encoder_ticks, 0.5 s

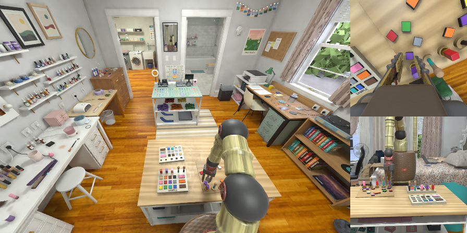R joints 27 29 42 99 0 10 12, 430 -202 66, -1 0 -100, -62 -78 0, 35. Torso joints 387. Base. Camera 60 167 1092, 76 -20 -61, -25 -97 0
2354,2381,2526,3173,2045,2163,2182,35,387,0,0,2048

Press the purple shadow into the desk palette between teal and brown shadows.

2353,2406,2487,3197,2035,2154,2192,35,387,0,0,2048
